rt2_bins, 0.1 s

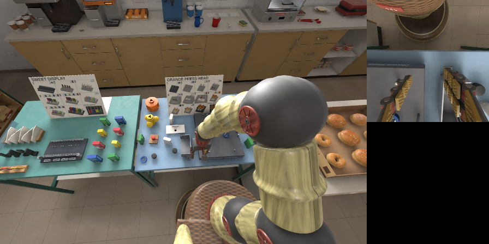R 346 118 104, 1 -1 -100, -18 98 -1, 66. Base. Camera 44 197 933, 54 3 -84, 6 -100 0

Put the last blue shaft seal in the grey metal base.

0 123 144 127 128 127 142 127 128 128 128
